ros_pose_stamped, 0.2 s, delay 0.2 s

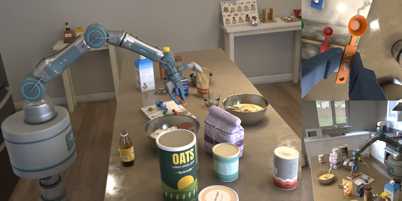R 781 72 92, 26 9 -96, 91 30 28, 18. Base. Camera 620 -1702 853, -1 92 -39, 99 -4 -10
pose: {position: {x: 0.7807, y: 0.0720, z: 0.0920}, orientation: {x: 0.579, y: 0.803, z: 0.116, w: 0.080}}
gripper: {position: 0.0178}
base: {forward: 0.0000, left: 0.0000, turn_left: 0.000}

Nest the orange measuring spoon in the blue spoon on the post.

pose: {position: {x: 0.7116, y: 0.1355, z: 0.0938}, orientation: {x: 0.579, y: 0.802, z: 0.117, w: 0.083}}
gripper: {position: 0.0139}
base: {forward: -0.0001, left: 0.0000, turn_left: 0.000}
